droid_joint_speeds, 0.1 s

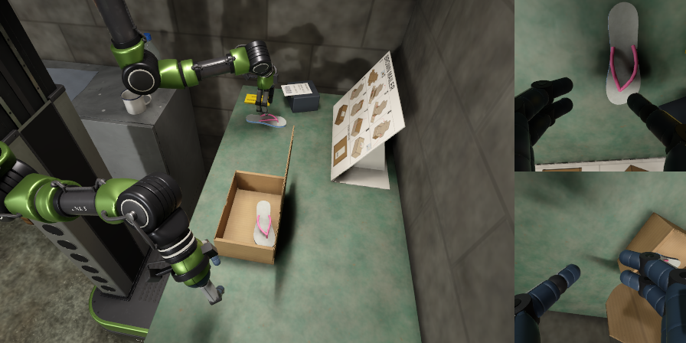R joints 5 -14 123 -21 -76 -121, 445 -259 193, 21 21 -96, -52 85 7, 40, tips 0 -29 145, 12 27 146, -12 28 146. L joints 24 -1 97 -32 -71 -122, 446 443 107, 4 -1 -100, 20 98 0, 55, tips 0 37 146, 12 -36 146, -12 -36 146. Torso joints 786. Base. Camera 577 -500 804, -12 65 -75, 99 17 0

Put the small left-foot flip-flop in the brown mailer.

[0.01, -0.01, 0.01, 0.01, 0.01, -0.01, 0.68, 0.000, 0.000, 0.000, 0.000, 0.000, 0.000, 0.000, 0.000, 0.000, 0.03, 0.03, -0.05, -0.02, -0.01, 0.01, 0.56, 0.000, 0.000, 0.000, 0.000, 0.000, 0.000, 0.000, 0.000, 0.000, 0.000, 0.000, 0.000, 0.00]
